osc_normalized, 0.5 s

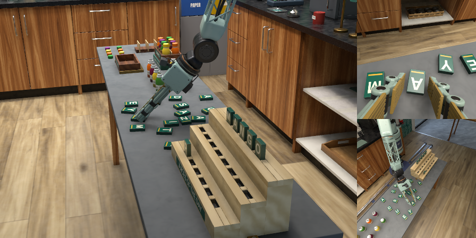R 822 -647 33, 61 -28 -74, -42 -91 0, 50. Camera 1034 858 642, -20 -90 -39, -97 23 -2

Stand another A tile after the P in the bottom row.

[0.000, 0.001, -0.014, 0.000, 0.000, 0.000, 0.89]
